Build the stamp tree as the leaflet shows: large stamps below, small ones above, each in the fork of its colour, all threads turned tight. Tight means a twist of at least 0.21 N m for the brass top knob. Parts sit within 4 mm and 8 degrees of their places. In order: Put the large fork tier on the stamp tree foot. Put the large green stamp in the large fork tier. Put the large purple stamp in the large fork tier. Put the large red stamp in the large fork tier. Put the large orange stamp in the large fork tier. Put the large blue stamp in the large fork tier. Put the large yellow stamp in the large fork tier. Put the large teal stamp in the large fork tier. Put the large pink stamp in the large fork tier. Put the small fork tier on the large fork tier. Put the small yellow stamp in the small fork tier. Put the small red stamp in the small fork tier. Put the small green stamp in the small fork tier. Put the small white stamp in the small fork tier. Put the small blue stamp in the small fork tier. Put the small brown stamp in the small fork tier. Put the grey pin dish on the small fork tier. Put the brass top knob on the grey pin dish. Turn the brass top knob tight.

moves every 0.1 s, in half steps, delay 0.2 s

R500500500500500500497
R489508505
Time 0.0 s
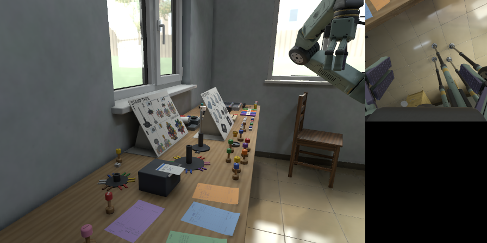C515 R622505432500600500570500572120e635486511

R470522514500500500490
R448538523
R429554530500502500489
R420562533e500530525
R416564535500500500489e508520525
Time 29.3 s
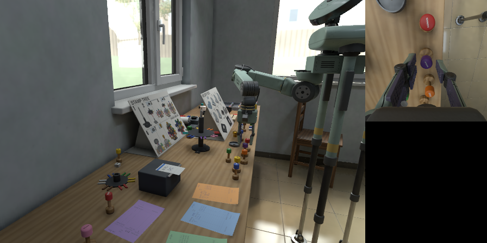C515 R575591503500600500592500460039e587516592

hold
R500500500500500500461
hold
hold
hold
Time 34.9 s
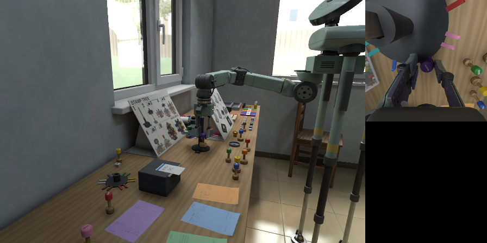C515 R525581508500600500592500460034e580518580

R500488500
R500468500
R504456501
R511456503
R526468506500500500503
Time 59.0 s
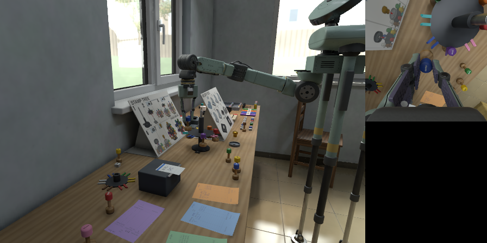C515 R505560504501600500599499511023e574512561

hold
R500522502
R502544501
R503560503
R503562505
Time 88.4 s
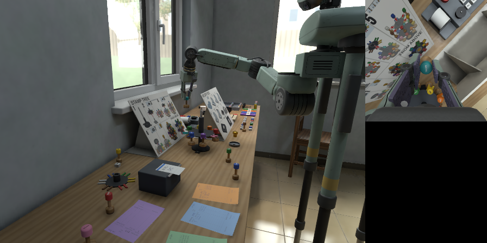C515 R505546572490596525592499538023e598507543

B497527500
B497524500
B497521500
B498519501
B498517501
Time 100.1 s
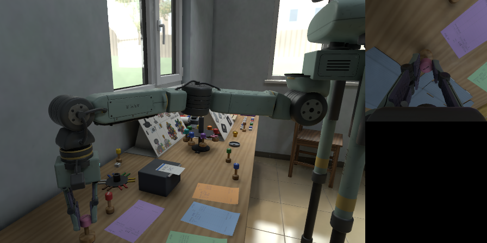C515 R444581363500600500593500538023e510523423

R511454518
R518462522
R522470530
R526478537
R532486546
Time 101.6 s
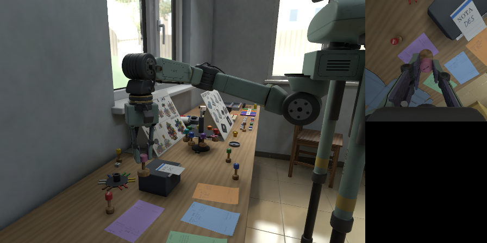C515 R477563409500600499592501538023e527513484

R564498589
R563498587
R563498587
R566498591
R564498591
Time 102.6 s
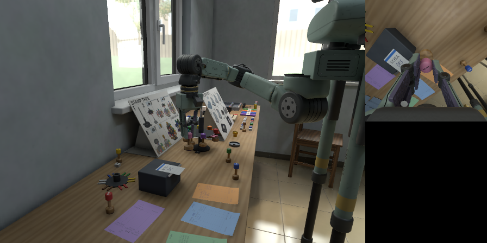C515 R510562455500600499593500538023e576514519

R566498589e622486509
R565496587e614498502
R564496591e616496494
R562498590e612488484
R563498587e600500481
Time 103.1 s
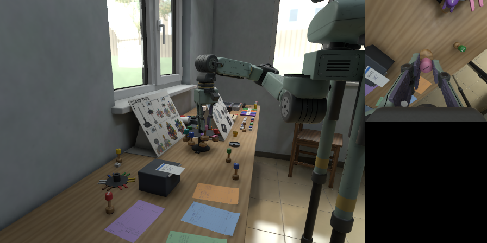C515 R527561479500600499592500538023e609515522

R563498585502500500500e590512480
R560498582e585490470
R547498564e563482472
R532498546e541492482
R517500525
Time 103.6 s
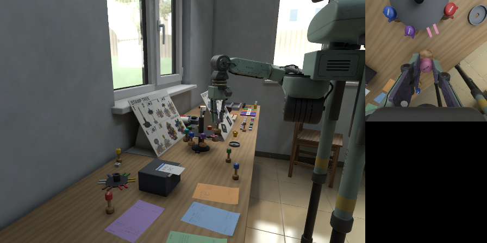C515 R545561504500600499592500538023e633513515

hold
hold
hold
R498520500
R496544501
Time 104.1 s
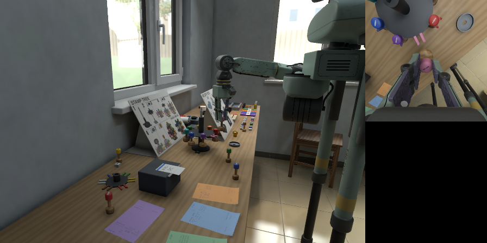C515 R547561507500600500592500538023e635514514

R494558501
R494562501
R489548507
R483532515
R480520519
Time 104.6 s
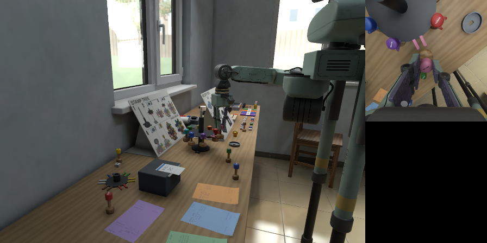C515 R545573507501600500592499538023e634520516

R478514520
R478512520
R480514517
R486516512
R492516508
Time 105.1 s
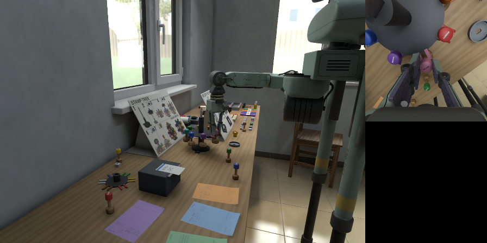C515 R540579512501600500592499538023e629523519

R495510503
R498502500
hold
hold
R500500500500500500511
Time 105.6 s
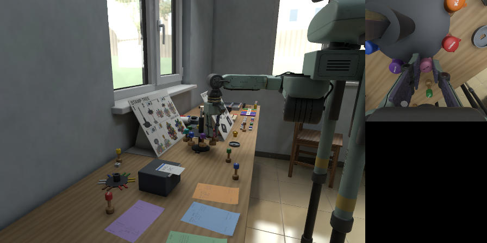C515 R538581514500600500592500538023e628524519

hold
hold
hold
R500488500
R500466500
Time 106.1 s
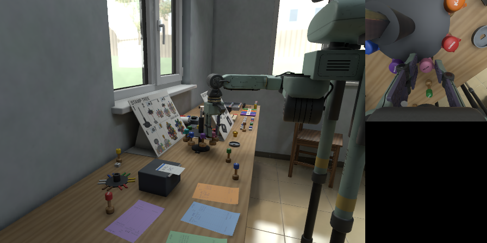C515 R538581514500600500592500538034e628524519

R497456497
R490458492500502500500
R478470485500504500500
R465484476500506500500
R448496464500508500503
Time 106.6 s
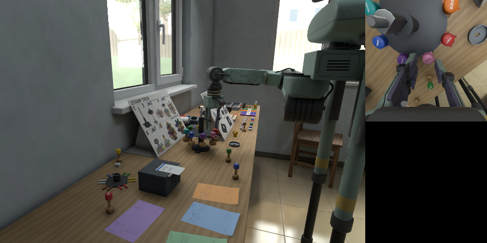C515 R536572512500600500593500537034e625518519

R428502450500510500500
R415506439500512500504
R412508436500512500500
R410508436500512500500
R407506435500514502500
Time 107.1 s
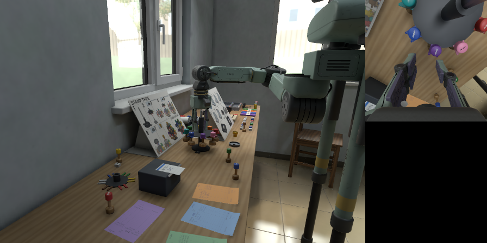C515 R516572498501600500596499528039e603515522

R412506436499514502504
R409506434499514502500
R408508437500514500500
R410508438500514500500
R409506434500514502503
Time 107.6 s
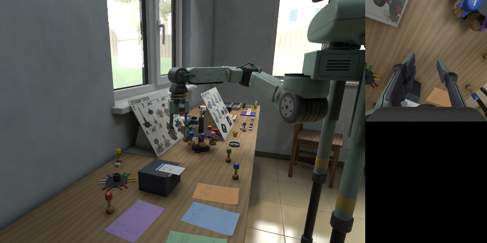C515 R492574480501600500599499515043e573514518

R412506438500512502500
R410506436500512502500
R408508437500514502500
R407508435500514502504
R410508438500514502500
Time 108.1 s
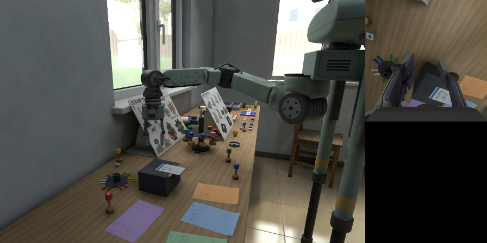C515 R467576462501600500600499502046e546515504

R413506439500512502500
R420506444500512502500
R435510454501510504500
R450514467501508504500
R461524477500506502503
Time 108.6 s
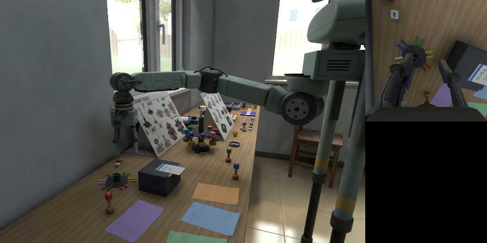C515 R445578446501600500600499490050e526518484

R473534484
R483540490
R491540496
R496534499499502502500
hold
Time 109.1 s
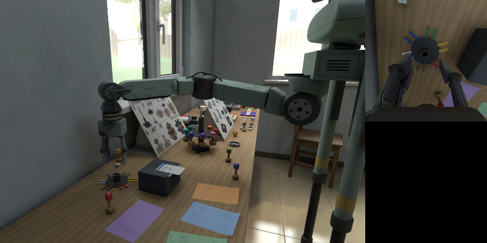C515 R438587441501600500599499487053e521523477

R500502500500500500500
hold
hold
R500518502500500500491
R501534504500500500488
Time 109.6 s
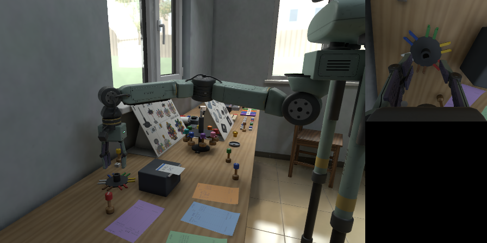C515 R438589441500600500599500487053e521524477

R501546504
R501548504
R500542502
R500534500
R500520500
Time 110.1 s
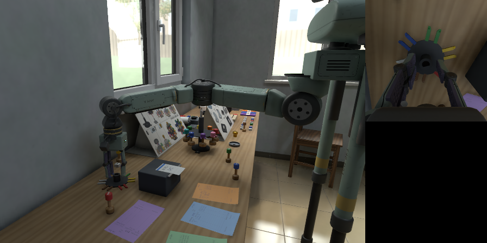C515 R438600442501600500599499487041e521530478

hold
hold
R500500500500500500460
hold
hold
hold
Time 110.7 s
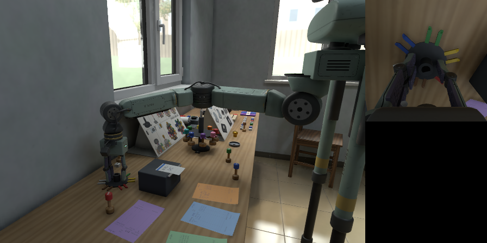C515 R438602442500600500599500487039e521531478

hold
hold
hold
hold
R500496500
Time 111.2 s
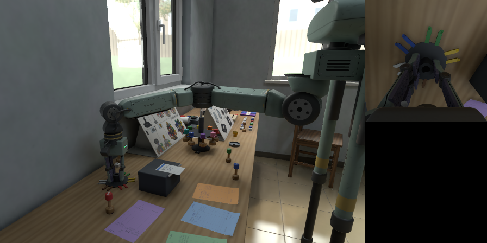C515 R438602442501600500599499487025e521531478

R500476500
R500454500
R500432500
R502422501
R505426503500498500500
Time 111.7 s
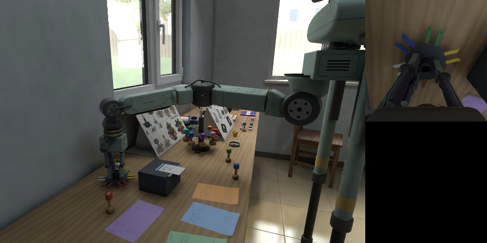C515 R438596442500600500599500487024e521526478

R508440508500496500500
R512448514500496500500
R518456516500494500500
R524458523500492500500
R528464528500490498500
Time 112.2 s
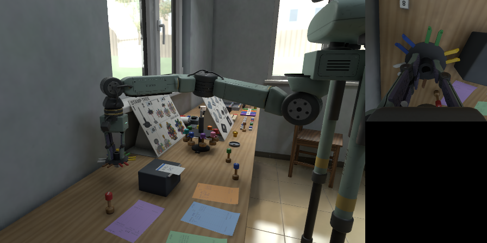C515 R441578444500600500599500489024e524518481

R534470535500488498500
R543472541500484500500
R554470552500480500500
R566468564500476498500
R571466569500474498500
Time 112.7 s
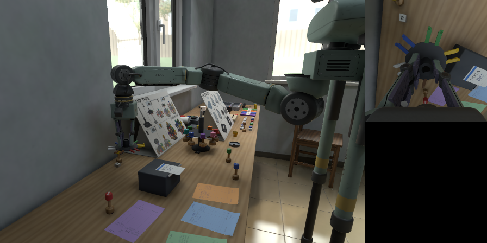C515 R450569453499600500600501502024e534513493

R573466570500474498500
R574466572500472498500
R571468571500472498500
R573466570500474498500
R573466568500474498500
